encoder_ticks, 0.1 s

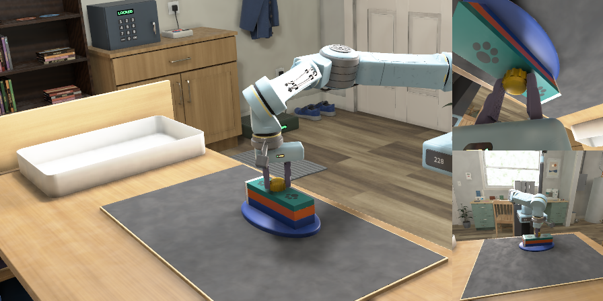R joints 33 80 81 59 137 -107 1, 725 -86 900, 0 0 -100, 85 -53 0, 35. Torso joints 518. Camera 1510 968 1437, -51 -80 -33, -82 56 -8
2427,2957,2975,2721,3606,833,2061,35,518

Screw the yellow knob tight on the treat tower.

2435,2922,2906,2741,3643,893,2331,29,518
